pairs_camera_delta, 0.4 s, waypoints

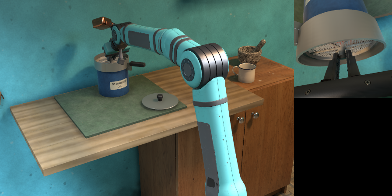R -163 -185 1845, -31 36 88, -88 24 -41, 16. Base. Camera 827, -4 -90 -44

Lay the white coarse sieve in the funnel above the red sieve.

position x=+0 y=+10 z=+5 rotation rx=-0.1 ry=+0.0 rz=+0.0 grip=-16 | base forward=+0 left=+0 turn_left=+0.0
